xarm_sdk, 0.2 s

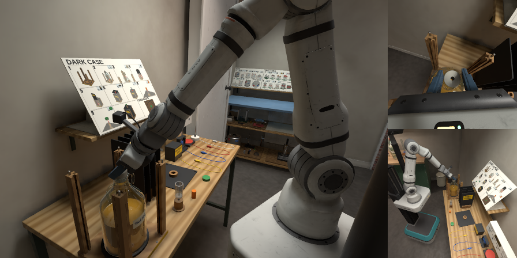R 430 374 282, 59 36 -73, 69 -68 22, 41. Base. Camera -82 525 586, 73 -60 -34, -62 -78 4
arm.set_servo_cartesian([430.3, 373.7, 282.4, 162.8, -40.6, 56.7])
arm.set_gripper_position(320)
base.move(0.0, 0.0, 0.0)

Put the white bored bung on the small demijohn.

arm.set_gripper_position(405)
base.move(0.1, 0.0, 0.0)
